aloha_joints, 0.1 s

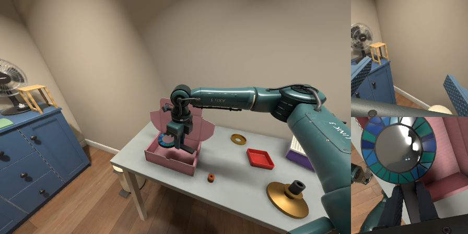R joints 100 35 -96 100 -81 87 23, 457 -125 134, 0 1 -100, 66 -75 -1, 21. L joints 27 58 39 131 -121 85 2, 405 437 438, 99 7 -9, 4 -96 -29, 110. Torso joints 308. Base. Head -14 31. Camera 117 -22 479, 83 -21 -52, -25 -97 0
[0.463, 1.017, 0.678, 2.293, -2.119, 1.489, 0.042, 1.00, 1.753, 0.611, -1.682, 1.753, -1.421, 1.527, 0.405, 0.19, 0.308, 0.000, 0.000, 0.000, -0.248, 0.545]

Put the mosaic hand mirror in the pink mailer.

[0.463, 1.016, 0.678, 2.293, -2.119, 1.489, 0.042, 1.00, 1.732, 0.590, -1.690, 1.714, -1.439, 1.511, 0.388, 0.00, 0.308, 0.000, 0.000, 0.000, -0.248, 0.545]
